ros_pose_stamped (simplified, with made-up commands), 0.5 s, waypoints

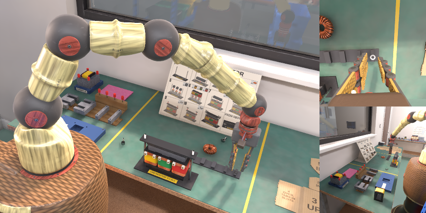R 468 -518 56, 0 0 -100, 5 -100 0, 27. Base. Camera -445 -601 878, 75 35 -56, 46 -89 6
pose: {position: {x: 0.4676, y: -0.5179, z: 0.0558}, orientation: {x: 1.000, y: 0.026, z: 0.001, w: 0.002}}
gripper: {position: 0.0270}
base: {forward: 0.0000, left: 0.0000, turn_left: 0.000}

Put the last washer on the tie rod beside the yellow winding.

pose: {position: {x: 0.4680, y: -0.5173, z: 0.0299}, orientation: {x: 1.000, y: 0.026, z: 0.005, w: 0.002}}
gripper: {position: 0.0240}
base: {forward: 0.0001, left: 0.0000, turn_left: 0.000}
